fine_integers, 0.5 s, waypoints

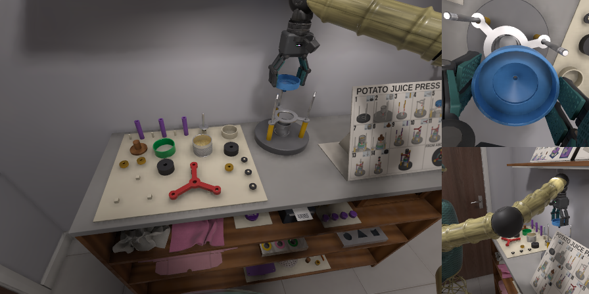R 786 -260 245, 0 1 -100, -8 100 1, 85. Base. Head -3 41. Camera 134 -5 526, 75 -4 -66, -5 -100 0
78631,-26020,24509,1244,-31374,-108,8474,0,0,0,-491,7191

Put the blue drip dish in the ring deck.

77621,-28247,18284,1245,-31305,-79,7489,3,2,0,-490,7182
